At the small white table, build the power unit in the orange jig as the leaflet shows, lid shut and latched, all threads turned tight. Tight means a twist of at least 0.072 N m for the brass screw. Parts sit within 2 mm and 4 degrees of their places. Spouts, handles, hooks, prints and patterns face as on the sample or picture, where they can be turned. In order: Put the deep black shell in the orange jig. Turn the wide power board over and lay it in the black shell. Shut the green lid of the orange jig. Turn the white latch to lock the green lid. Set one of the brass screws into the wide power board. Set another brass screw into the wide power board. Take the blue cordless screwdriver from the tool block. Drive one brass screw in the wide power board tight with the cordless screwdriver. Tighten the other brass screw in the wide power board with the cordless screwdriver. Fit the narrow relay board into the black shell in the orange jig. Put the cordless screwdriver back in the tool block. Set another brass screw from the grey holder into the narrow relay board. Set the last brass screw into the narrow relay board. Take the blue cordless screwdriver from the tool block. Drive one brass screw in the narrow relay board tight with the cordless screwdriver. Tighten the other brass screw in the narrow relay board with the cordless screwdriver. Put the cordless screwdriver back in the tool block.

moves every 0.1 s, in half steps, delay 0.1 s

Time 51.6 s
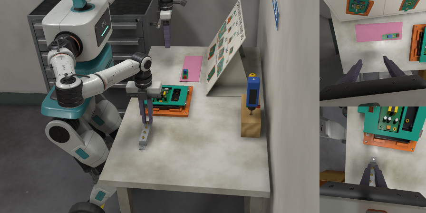C535 R469746573500600500599500484015e415673521 L493724701500600500492500400082e460645767

R500500500500500500497
hold
R500500500500500500497
hold
hold
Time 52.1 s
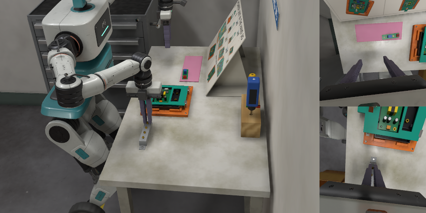C535 R469746573500600500599500484008e415673521 L493724701500600500492500400082e460645767

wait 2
R500490500
R500480500
R500468502
R503458512
R509456544e539472515
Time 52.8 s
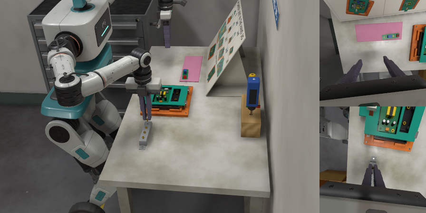C535 R469740573500600500599500484008e415672521 L493724701500600500492500400082e460645767

R515464579500500502500
R521468599
R523472607
R523482611
R524494613
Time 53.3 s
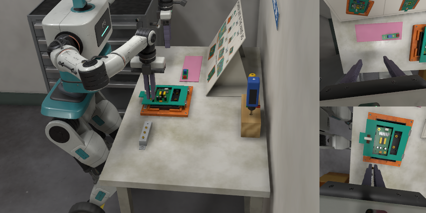C535 R474731597500600499599500484008e435664530 L493724701500600500492500400082e460645767

R522508613e583488577
R521518607e573494579
R518520589e557502568
R514520567e540504555
R509520540e522508531
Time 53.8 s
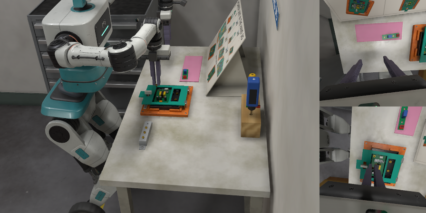C535 R480734627499600499599501484008e458662555 L493724701500600500492500400082e460644767

R503520516
R502512504
hold
R500500500
hold
hold
